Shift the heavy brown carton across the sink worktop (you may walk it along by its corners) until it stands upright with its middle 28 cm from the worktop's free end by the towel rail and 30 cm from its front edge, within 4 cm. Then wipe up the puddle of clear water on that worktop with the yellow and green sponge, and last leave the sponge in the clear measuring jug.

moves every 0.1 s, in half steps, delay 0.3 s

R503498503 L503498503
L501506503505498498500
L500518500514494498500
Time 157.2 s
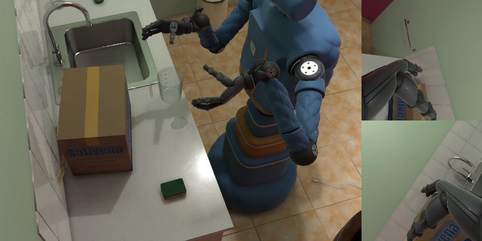C556 R475797552458488410410496543096t517487622i529606624m506607625r482607621e541872616 L514766465405493530530456585096t517513622i529394624m506393625r482393621e601811430

L499532497523488497500
L499540497530486496500
L499544497535484496500
L500544496535484496500
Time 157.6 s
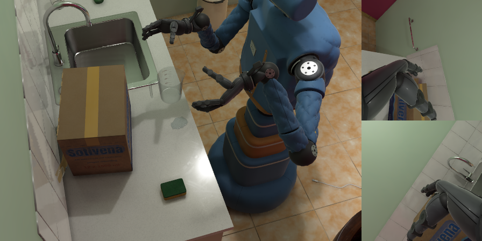C556 R475797552458488410410496543096t517487622i529606624m506607625r482607621e541872616 L514769465404492526526450582096t517513622i529394624m506393625r482393621e601812430

L498546495533484495500
L498546495534484494500
L497544497534484494500
L497544497533484495500
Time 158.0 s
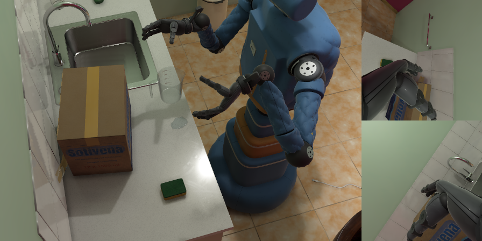C556 R475797552458488410410497543096t517487622i529606624m506607625r482607621e541872616 L513778463402490514517432571096t517513622i529394623m506393625r482393621e599816431

L498544495533486495500
L500542496535486496500
L500542496535484496500
L497544497534484494500e502508501
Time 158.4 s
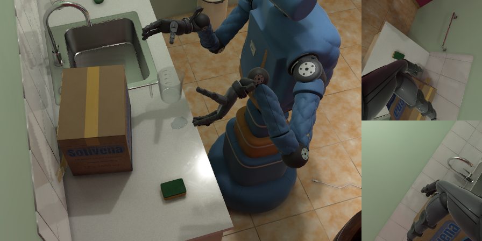C556 R475797552458488410410496543096t517487622i529606624m506607625r482607621e541872616 L512790461400492498506414550096t517513622i529394623m506393625r482393621e596820433

L496544494534484494500e510502498
L499542493533484495500
L498542495533486495500
R501498503 L497542497533486495500
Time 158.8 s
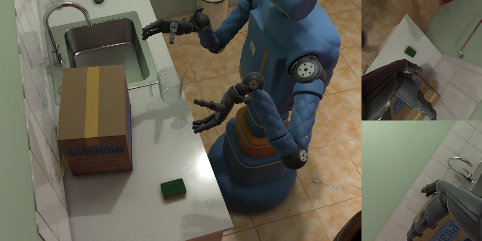C556 R475797552458488410410496543096t517487622i529606624m506607625r482607621e541872616 L511800458401498485498403526096t517513622i529394623m506393625r482393621e596824434

L498542495533484495500
L498542495533484495500
L496542494533484495500
L496542494535484496500
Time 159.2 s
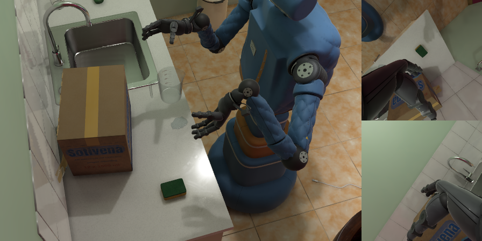C556 R475797552458488410410496543096t517487622i529606624m506607625r482607621e541872616 L510810456404507475493400500096t517513622i529394623m506393625r482393621e598828434

L498542495535486496500
L499542493534486494500
L497542492533484495500
L496542494533484495500
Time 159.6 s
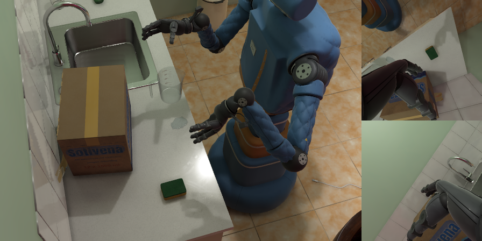C556 R475797552458488410410496543096t517487622i529606624m506607625r482607621e541872616 L509820454407516467492403477096t517513622i529394623m506393625r482393621e599833436

L496542494533484495500
L497542492533484495500
L497542492533486495500
L497542492535486496500
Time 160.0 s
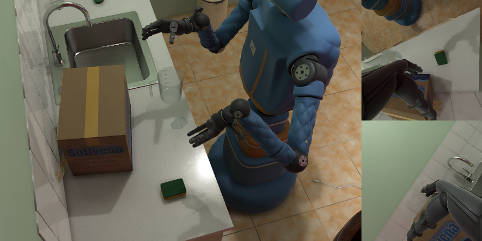C556 R475797552458488410410496543096t517487622i529606624m506607625r482607621e541872616 L508831452413530462493415449096t517513622i529394623m506393625r482393621e601838438

L497542492535484496500
L497542492533484495500
L497542492533484495500
L497542492533484495500
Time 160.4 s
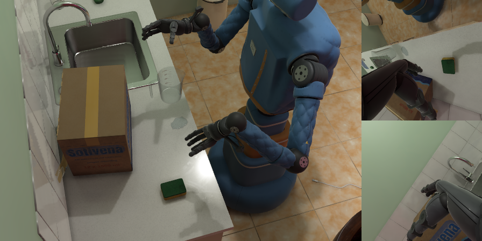C556 R475797552458488410410496543096t517487622i529606624m506607625r482607621e541872616 L508842449418543462497431427096t517513622i529394623m506393625r482393621e603844440

L497542492533486495500
L497540492533486495500
L498542490533484495500
L496542489533484495500
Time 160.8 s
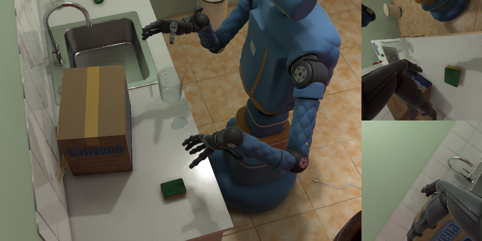C556 R475797552458488410410496543096t517487622i529606624m506607625r482607621e541872616 L507852447425556465505452412096t517513622i529394623m506393625r482393621e605849443

L496542489533484495500e494528522
L498542490533484495500
L497544492533484495500
L496540489533486495500
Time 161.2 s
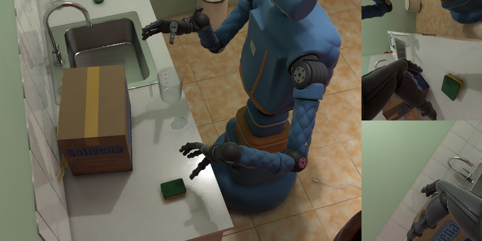C556 R475797552458488410410496543096t517487622i529606624m506607625r482607621e541872616 L506861445430565471513473405096t517513622i529394623m506393625r482393621e606854447

L497536492528488495500
L498528495523488497500
L501516498513492500500
L503504499
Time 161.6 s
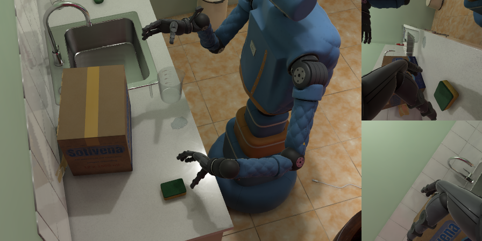C556 R475797552458488410410496543096t517487622i529606624m506607625r482607621e540872616 L505873442435575483525500403096t517513622i529394623m506393625r482393621e605859451

L501498503500500500500
hold
hold
hold
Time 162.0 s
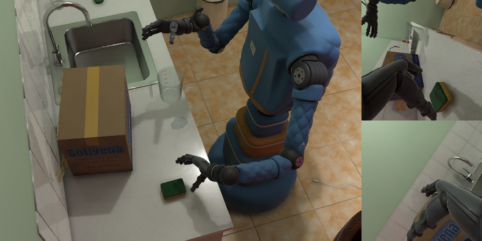C556 R475797552458488410410496543096t517487622i529606624m506607625r482607621e540872616 L505876441437576487529508405096t517513622i529394623m506393625r482393621e605861453

hold
L503492503
hold
L503494503
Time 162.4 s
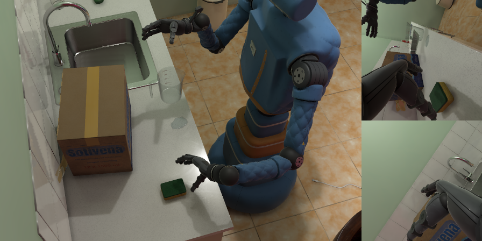C556 R475797552458488410410496543096t517487622i529606624m506607625r482607621e540872616 L505876441437576487529508405096t517513622i529394623m506393625r482393621e605861453

hold
hold
hold
hold
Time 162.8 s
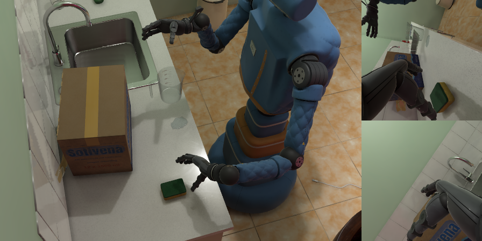C556 R475797552458488410410496543096t517487622i529606624m506607625r482607621e540872616 L505876442437576487529508405096t517513622i529394623m506393625r482393621e605861452

Lr501516502
Lr504543493
Lr505562466
Lr503549448
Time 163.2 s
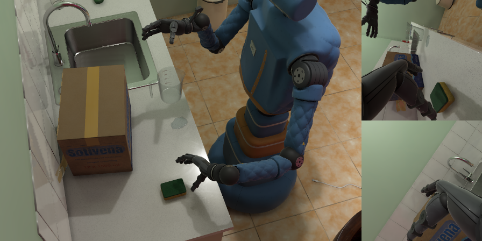C556 R475797552458488410410496543096t517487622i529606624m506607625r482607621e540872616 L505876442437576487529508405096t517513622i529394623m506393625r482393621e605861452

Lr501524457
Lr500505479
Lr500501493
L501498503t500499501i500501501m500502500r500500495
